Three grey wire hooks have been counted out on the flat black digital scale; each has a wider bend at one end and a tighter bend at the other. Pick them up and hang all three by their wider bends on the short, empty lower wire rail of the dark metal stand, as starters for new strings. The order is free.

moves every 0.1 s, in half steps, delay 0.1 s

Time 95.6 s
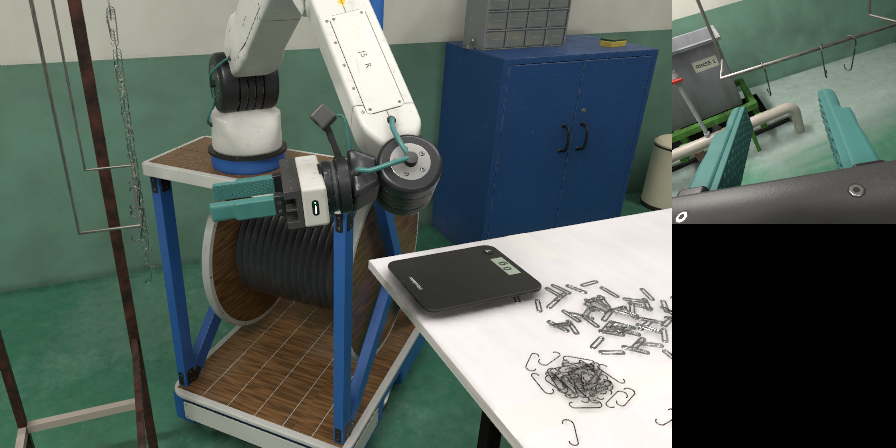C526 R466568411401509487487500599050

R508492508
hold
hold
hold
hold
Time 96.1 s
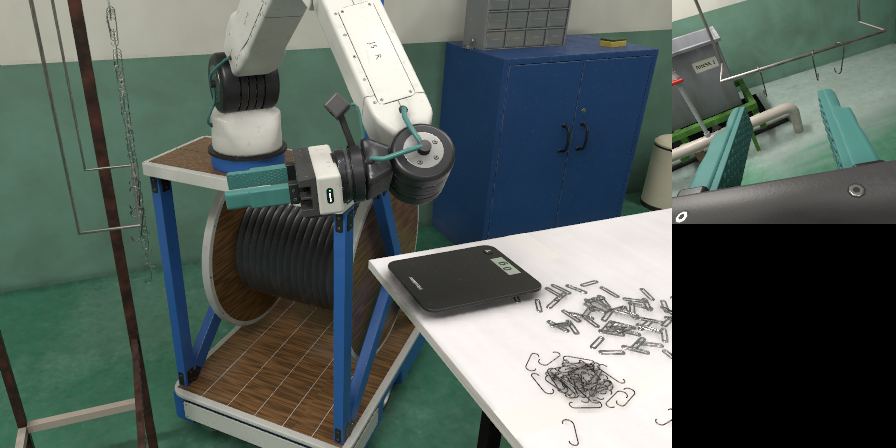C526 R469566413401509487487500599050

hold
hold
hold
hold
hold
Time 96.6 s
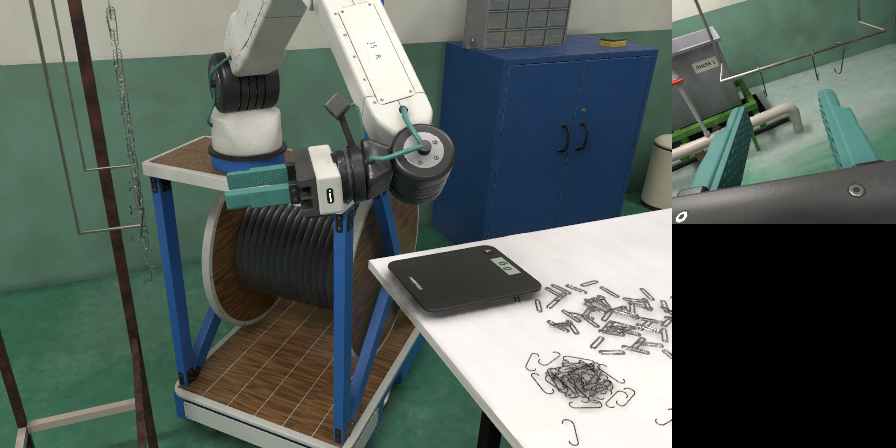C526 R469566413401509487487500599050

done
